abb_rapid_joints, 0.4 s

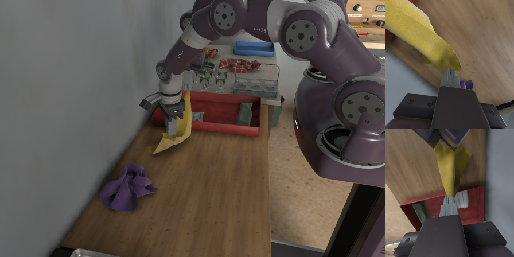R joints -1 27 24 86 0 39 -89, 507 -180 1013, 7 0 -100, 100 1 7, 1. L joints -25 52 21 64 1 39 -116, 528 -30 914, 7 -4 -100, -65 76 -8, 2. Torso joints 776. Base. Camera 251 685 1419, 23 -81 -55, -97 -26 -2
T_ROB_R: MoveAbsJ [-1.2,27.5,23.9,85.8,-0.1,38.6,-89.3], vmax, fine, tool0;
T_ROB_R: g_MoveTo 0.8;
T_ROB_L: MoveAbsJ [-24.8,51.7,21.1,63.9,1.0,38.7,-115.6], vmax, fine, tool0;
T_ROB_L: g_MoveTo 2.3;
Set_torso [775.6];
Set_base [0.0,0.0,0.0];

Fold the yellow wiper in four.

T_ROB_R: MoveAbsJ [-1.3,25.3,22.2,85.8,-0.1,42.0,-89.2], vmax, fine, tool0;
T_ROB_R: g_MoveTo 0.0;
T_ROB_L: MoveAbsJ [-23.4,40.9,22.5,71.9,0.8,38.7,-100.4], vmax, fine, tool0;
T_ROB_L: g_MoveTo 0.0;
Set_base [0.1,0.0,0.0];
